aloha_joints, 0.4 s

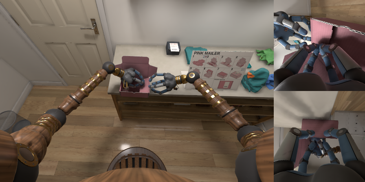R joints 71 43 -97 93 99 -58 -123, 640 -117 903, 14 86 -50, -70 44 56, 50, tips 0 -35 179, 34 0 178, 0 34 179, -35 0 179. L joints 45 38 -81 89 79 -63 -13, 668 -40 896, 4 -77 -63, -73 41 -55, 2, tips 0 10 179, 9 -1 180, -1 -11 180, -11 1 180. Torso joints 448. Base. Head 0 58. Camera 105 -1 1678, 53 0 -85, 0 -100 0
[0.787, 0.667, -1.422, 1.551, 1.380, -1.096, -0.233, 0.01, 0.000, 0.010, 0.179, 0.009, -0.001, 0.180, -0.001, -0.011, 0.180, -0.011, 0.001, 0.180, 1.245, 0.754, -1.699, 1.628, 1.724, -1.015, -2.144, 0.25, 0.000, -0.035, 0.179, 0.034, 0.000, 0.178, 0.000, 0.034, 0.179, -0.035, 0.000, 0.179, 0.448, 0.000, 0.000, 0.000, -0.001, 1.011]

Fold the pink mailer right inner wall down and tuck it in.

[0.787, 0.666, -1.422, 1.549, 1.381, -1.095, -0.236, 0.00, 0.000, 0.000, 0.173, -0.008, 0.000, 0.170, 0.000, 0.008, 0.169, 0.008, 0.000, 0.169, 1.203, 0.753, -1.680, 1.603, 1.733, -1.025, -2.158, 0.25, 0.000, -0.035, 0.179, 0.035, 0.000, 0.178, 0.000, 0.034, 0.179, -0.035, 0.000, 0.179, 0.448, 0.000, 0.000, -0.001, 0.000, 1.012]
